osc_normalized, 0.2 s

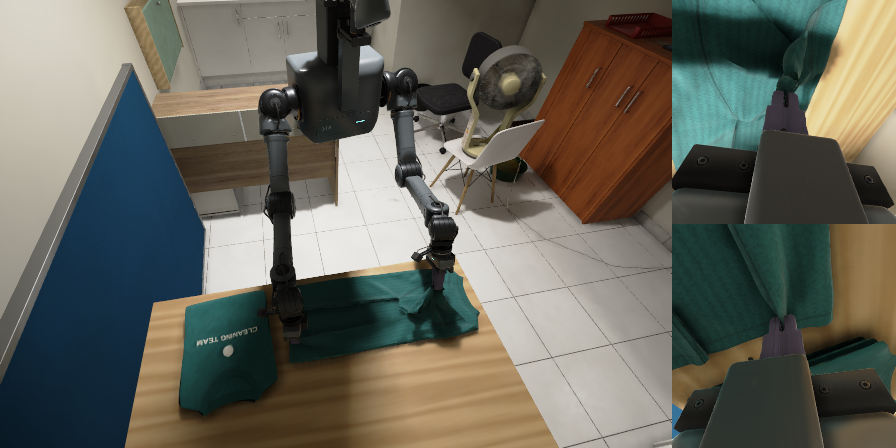R 653 -389 823, 9 -3 -100, 95 -30 10, 3. L 682 101 905, 39 -7 -92, 90 -16 40, 3. Base. Camera 1085 -424 1838, -62 25 -75, 36 93 1

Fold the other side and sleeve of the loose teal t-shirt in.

[-0.014, 0.000, -0.005, -0.015, -0.020, 0.037, 0.91, -0.077, 0.016, -0.083, 0.012, 0.062, 0.000, 0.91, 0.000, 0.000, 0.000]
